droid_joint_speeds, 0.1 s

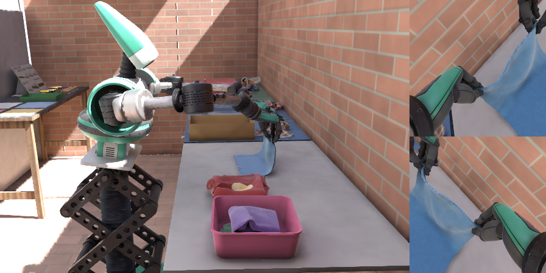R joints 109 25 -106 94 51 -49 70, 616 30 153, 22 8 -97, 91 33 24, 0, tips 16 40 125, 21 52 126, 3 49 125, -12 47 122, -28 49 109. L joints 85 66 -78 99 -109 42 -162, 620 260 148, 21 -9 -97, -91 34 -23, 0, tips 17 -45 124, 23 -54 127, 5 -47 125, -12 -47 121, -28 -48 109. Torso joints 223. Base. Camera 348 -1543 600, 0 96 -27, 100 0 -2

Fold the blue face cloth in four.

[-0.05, 0.00, 0.00, -0.02, -0.16, 0.04, 0.09, 1.00, 0.000, 0.000, 0.000, 0.000, 0.000, 0.000, 0.000, 0.000, 0.000, 0.000, 0.000, 0.000, 0.000, 0.000, 0.000, -0.01, -0.03, -0.01, -0.04, -0.01, -0.02, 0.00, 1.00, 0.000, 0.000, 0.000, 0.000, 0.000, 0.000, 0.000, 0.000, 0.000, 0.000, 0.000, 0.000, 0.000, 0.000, 0.000, 0.000, 0.000, 0.000, 0.00]
